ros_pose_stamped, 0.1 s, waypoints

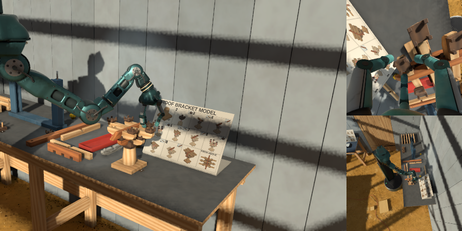R 590 196 218, 0 0 -100, -99 11 0, 54, tips 0 -36 153, 30 17 153, -31 18 153. Base. Camera 503 -1251 696, 13 95 -29, 99 -12 7
pose: {position: {x: 0.5900, y: 0.1958, z: 0.2176}, orientation: {x: -0.668, y: 0.744, z: -0.001, w: 0.000}}
gripper: {position: 0.0538}
thumb: {thumb_x: 0.0000, thumb_y: -0.0358, thumb_z: 0.1526}
index: {index_x: 0.0298, index_y: 0.0172, index_z: 0.1526}
middle: {middle_x: -0.0307, middle_y: 0.0177, middle_z: 0.1526}
base: {forward: 0.0000, left: 0.0000, turn_left: 0.000}

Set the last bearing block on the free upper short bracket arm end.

pose: {position: {x: 0.5896, y: 0.1962, z: 0.2182}, orientation: {x: -0.668, y: 0.744, z: -0.001, w: 0.000}}
gripper: {position: 0.0543}
thumb: {thumb_x: 0.0000, thumb_y: -0.0360, thumb_z: 0.1526}
index: {index_x: 0.0314, index_y: 0.0180, index_z: 0.1525}
middle: {middle_x: -0.0311, middle_y: 0.0175, middle_z: 0.1525}
base: {forward: 0.0003, left: 0.0000, turn_left: 0.000}
